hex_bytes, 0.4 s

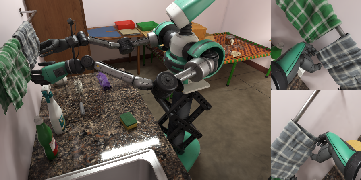R -473 324 817, -43 10 -90, -90 8 44, 40, tips 15 19 124, 21 74 125, 4 74 125, -13 75 122, -28 77 109. L -417 332 643, -89 10 44, 43 -10 90, 40, tips 15 -20 124, 21 -75 126, 4 -74 126, -13 -75 122, -27 -77 109. Base. Camera 826, -1 57 82, 100 1 0

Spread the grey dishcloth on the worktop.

8AC7B67B48008008009508008008008008008008008008008008008008008008008B18497BC80080080096C800800800800800800800800800800800800800800800800800800
